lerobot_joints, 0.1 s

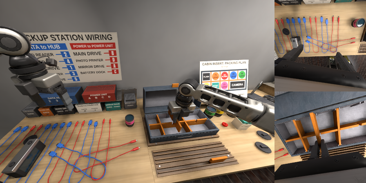R joints 74 35 -79 92 77 -92 40, 476 -147 98, 0 0 -100, 27 -96 0, 7. L joints 143 80 -123 120 106 -102 39, 330 351 273, 0 0 -100, 0 -100 0, 110. Torso joints 465. Base. Head 9 34. Camera 127 13 506, 82 12 -57, 15 -99 0
{"right_j1.pos": 74.0, "right_j2.pos": 34.6, "right_j3.pos": -79.2, "right_j4.pos": 91.7, "right_j5.pos": 76.9, "right_j6.pos": -91.7, "right_j7.pos": 40.1, "right_grip.pos": 7, "left_j1.pos": 142.5, "left_j2.pos": 80.1, "left_j3.pos": -123.4, "left_j4.pos": 119.9, "left_j5.pos": 106.5, "left_j6.pos": -101.9, "left_j7.pos": 39.0, "left_grip.pos": 100, "t1.pos": 465.1, "forward.pos": 0.0, "left.pos": 0.0, "turn_left.pos": 0.0, "pan.pos": 8.5, "tilt.pos": 34.5}

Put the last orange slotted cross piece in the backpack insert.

{"right_j1.pos": 73.9, "right_j2.pos": 34.7, "right_j3.pos": -79.3, "right_j4.pos": 91.7, "right_j5.pos": 76.9, "right_j6.pos": -91.5, "right_j7.pos": 39.9, "right_grip.pos": 0, "left_j1.pos": 142.5, "left_j2.pos": 80.1, "left_j3.pos": -123.4, "left_j4.pos": 119.9, "left_j5.pos": 106.5, "left_j6.pos": -101.9, "left_j7.pos": 39.0, "left_grip.pos": 100, "t1.pos": 465.1, "forward.pos": 0.0, "left.pos": 0.0, "turn_left.pos": 0.0, "pan.pos": 8.4, "tilt.pos": 34.4}
